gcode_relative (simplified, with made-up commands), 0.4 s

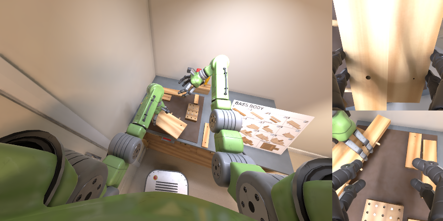R 635 -47 263, 0 66 -75, 100 0 0, 76, tips 18 -46 146, 18 46 147, -18 46 147, -18 -46 147. L 504 98 109, -1 -2 -100, -85 52 -1, 120, tips 19 69 147, 18 -67 147, -18 -67 147, -18 68 147. Base. Camera 106 6 794, 55 5 -84, 10 -100 0

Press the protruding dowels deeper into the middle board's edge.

T1 G91 G1 X-0.4 Y0.2 Z0.2 A0.0 B0.0 C0.0 S75.5
T2 G91 G1 X-15.8 Y25.0 Z-32.6 A0.1 B0.4 C16.8 S105.0
T2 M100 (middle) 0.0 -1.4 0.9
